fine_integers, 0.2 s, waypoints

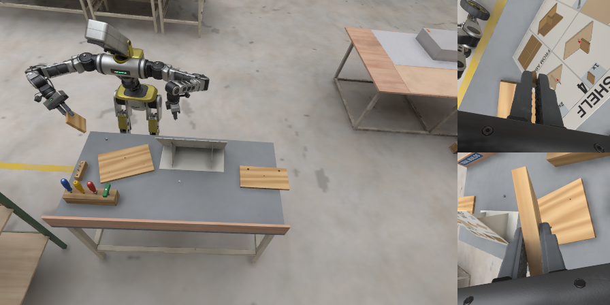R 488 -159 368, 40 66 -63, 38 -75 -55, 15. L 359 381 316, 0 0 -100, 93 37 0, 6. Base. Camera 1439 659 1437, -61 4 -79, -6 99 10
48814,-15932,36763,-23368,-2884,-6887,1540,35874,38052,31551,-17561,-26040,-61,610,0,0,0

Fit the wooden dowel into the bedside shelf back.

48812,-15927,36773,-23358,-2883,-6898,102,36044,36719,30451,-17979,-25923,56,0,0,1,7
